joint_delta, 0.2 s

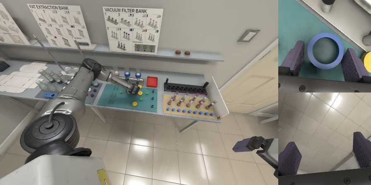R joints 105 37 -86 110 106 -98 74, 464 -138 1199, 0 0 -100, 0 -100 0, 94. L joints 69 65 -112 95 35 -74 -46, 445 554 812, 15 65 -74, 97 -22 0, 68. Torso joints 377. Head 55 54. Camera 201 60 1516, 33 48 -81, 82 -57 0

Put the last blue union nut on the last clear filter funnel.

L497498500497499503501500
